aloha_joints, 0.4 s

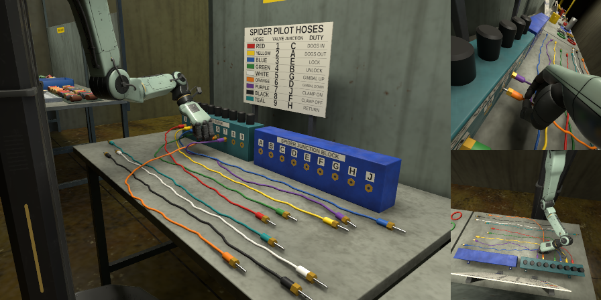R joints -40 5 87 -35 -98 115, 483 172 52, 16 9 -98, 26 -96 -5, 0, tips 21 51 130, 24 71 131, 8 52 90, -13 48 79. Torso joints 813. Base. Camera 62 -1089 415, 36 89 -29, 93 -38 0
[-0.696, 0.082, 1.526, -0.612, -1.711, 2.012, 0.00, 0.021, 0.051, 0.130, 0.024, 0.071, 0.131, 0.008, 0.052, 0.090, -0.013, 0.048, 0.079, 0.813, 0.000, 0.000, 0.000]

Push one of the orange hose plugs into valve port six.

[-0.674, 0.134, 1.459, -0.611, -1.688, 2.001, 0.00, 0.025, 0.069, 0.117, 0.028, 0.052, 0.120, 0.008, 0.053, 0.084, -0.013, 0.048, 0.075, 0.813, 0.000, 0.000, 0.000]
